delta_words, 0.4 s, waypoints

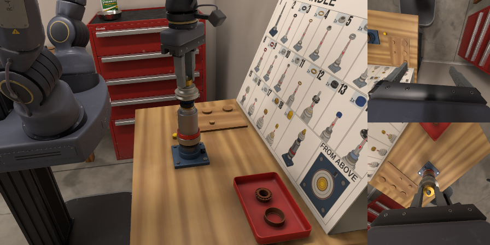R -8 247 611, 0 100 0, -54 0 -84, 29. L -28 140 1022, 0 100 0, -14 0 99, 110. Base. Camera 481, -3 52 86, 100 5 0

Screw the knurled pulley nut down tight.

R down 1 cw 49 close 29 L right 0 B500500500
